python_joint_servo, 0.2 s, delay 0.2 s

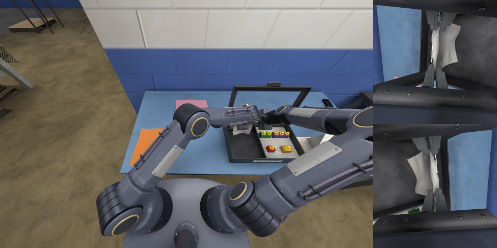R joints 42 27 13 101 3 24 -131, 499 -410 127, 46 15 -87, 88 -2 47, 5. L joints -50 79 11 51 -51 51 -14, 500 -319 127, 46 -16 -87, -88 2 -47, 4. Torso joints 590. Base. Head 0 54. Camera 46 -3 744, 58 0 -81, 0 -100 0
right.servo_j([0.739, 0.464, 0.218, 1.770, 0.051, 0.417, -2.286])
right.gripper.move(0.005)
left.servo_j([-0.867, 1.387, 0.186, 0.882, -0.891, 0.890, -0.240])
left.gripper.move(0.004)
torso.move(0.590)
base.move(0.000, 0.000, 0.000)
head.move(0.000, 0.949)

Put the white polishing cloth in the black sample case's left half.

right.servo_j([0.780, 0.472, 0.239, 1.808, 0.060, 0.376, -2.320])
right.gripper.move(0.007)
left.servo_j([-0.881, 1.383, 0.168, 0.935, -0.902, 0.855, -0.191])
left.gripper.move(0.006)
head.move(-0.002, 0.948)
